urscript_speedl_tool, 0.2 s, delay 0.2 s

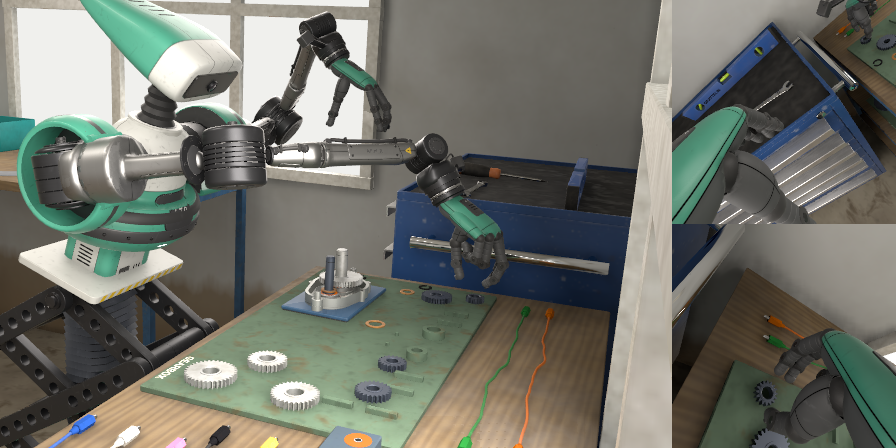R 252 366 1226, -2 100 2, 86 3 -52, 36, tips 15 21 124, 23 72 125, 7 72 125, -10 40 66, -22 39 60. L 50 157 1608, 0 100 0, -92 0 39, 96, tips 15 12 123, 21 -106 124, 4 -106 125, -13 -107 122, -28 -104 102. Base. Camera 422, 1 23 97, 100 -5 0

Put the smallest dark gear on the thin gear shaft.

speedl(in_tool([0.000, 0.000, 0.000, 0.00, 0.00, 0.00]), a=5) # right
rq_move(160) # right
set_thumb([0.000, 0.000, 0.000]) # right
set_index([0.000, 0.000, 0.000]) # right
set_middle([0.000, 0.000, 0.000]) # right
set_ring([0.000, 0.000, 0.000]) # right
set_little([0.000, 0.000, 0.000]) # right
speedl(in_tool([0.000, 0.000, 0.000, 0.00, 0.00, 0.00]), a=5) # left
rq_move(0) # left
set_thumb([0.000, 0.000, 0.000]) # left
set_index([0.000, 0.000, 0.000]) # left
set_middle([0.000, 0.000, 0.000]) # left
set_ring([0.000, 0.000, 0.000]) # left
set_little([0.000, 0.000, 0.000]) # left
set_base([0.000, 0.000, 0.00])
